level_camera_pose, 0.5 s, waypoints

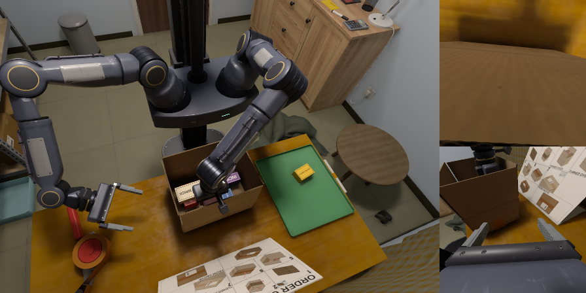R -223 763 221, 90 42 -7, -7 0 -100, 108. L 20 818 281, 0 100 0, -93 0 -36, 55. Base. Camera 918, 6 85 52, 100 -7 0
R444691305590542493493500400108 L505704320500600500407500464055 B500500500

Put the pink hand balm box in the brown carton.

R444691306 L505721320500600500407500463052
